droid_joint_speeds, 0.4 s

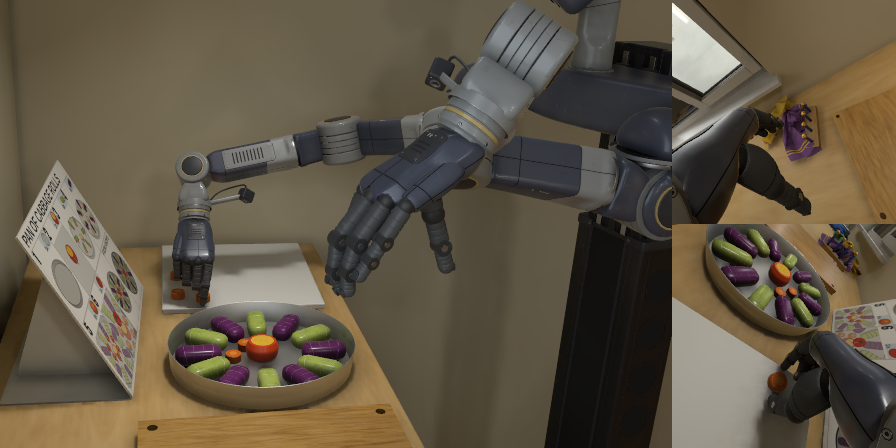R joints 54 76 -92 39 121 -80 -98, 541 -399 29, 1 0 -100, 25 97 0, 23, tips 15 20 124, 15 73 126, 6 43 74, -10 40 66, -22 39 60. L joints -7 105 62 66 -60 -101 -51, 580 379 387, 0 0 -100, -100 0 0, 96, tips 15 12 123, 21 -106 124, 4 -106 125, -13 -107 122, -28 -104 102. Torso joints 550. Base. Camera 945 1009 675, -41 -85 -32, -91 42 5

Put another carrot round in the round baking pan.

[0.00, 0.00, 0.00, 0.00, 0.00, 0.00, 0.00, 0.87, 0.000, 0.012, 0.000, 0.000, -0.013, 0.000, 0.000, 0.000, 0.000, 0.000, 0.000, 0.000, 0.000, 0.000, 0.000, 0.00, 0.00, 0.00, 0.00, 0.00, 0.00, 0.00, 0.00, 0.000, 0.000, 0.000, 0.000, 0.000, 0.000, 0.000, 0.000, 0.000, 0.000, 0.000, 0.000, 0.000, 0.000, 0.000, 0.000, 0.000, 0.000, 0.000]
